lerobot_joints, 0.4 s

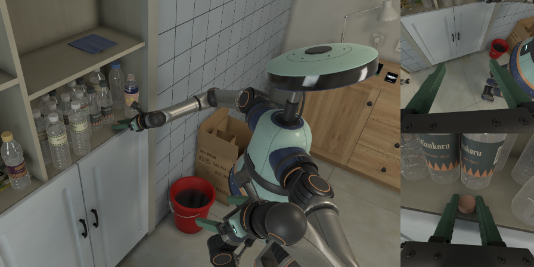R joints 22 61 -34 100 2 -64 -100, 548 -505 15, 70 -54 -47, -61 -79 -1, 30. L joints 104 81 -55 95 -44 100 -22, 350 319 372, 26 -71 -66, -88 -45 14, 80. Torso joints 382. Camera 552 810 988, -22 -76 -61, -97 22 9
{"right_j1.pos": 22.1, "right_j2.pos": 61.3, "right_j3.pos": -33.6, "right_j4.pos": 100.2, "right_j5.pos": 2.0, "right_j6.pos": -63.8, "right_j7.pos": -100.1, "right_grip.pos": 38, "left_j1.pos": 104.2, "left_j2.pos": 81.0, "left_j3.pos": -55.2, "left_j4.pos": 94.7, "left_j5.pos": -44.3, "left_j6.pos": 100.3, "left_j7.pos": -21.6, "left_grip.pos": 100, "t1.pos": 382.3}

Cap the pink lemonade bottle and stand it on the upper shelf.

{"right_j1.pos": 22.2, "right_j2.pos": 62.8, "right_j3.pos": -32.9, "right_j4.pos": 102.7, "right_j5.pos": 3.7, "right_j6.pos": -65.6, "right_j7.pos": -100.5, "right_grip.pos": 1, "left_j1.pos": 104.2, "left_j2.pos": 81.1, "left_j3.pos": -55.2, "left_j4.pos": 94.7, "left_j5.pos": -44.3, "left_j6.pos": 100.3, "left_j7.pos": -21.6, "left_grip.pos": 100, "t1.pos": 382.3}
